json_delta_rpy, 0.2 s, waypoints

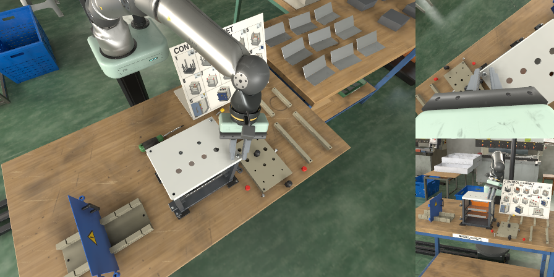R 789 115 239, 32 -19 -93, -51 -86 0, 21. Base. Camera 935 -81 750, -40 26 -88, 52 86 2

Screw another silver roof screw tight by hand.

{"arm": {"position": {"x": 0.3, "y": 0.6, "z": 0.4}, "rotation": {"roll": 0.0, "pitch": 0.0, "yaw": 19.3}}}
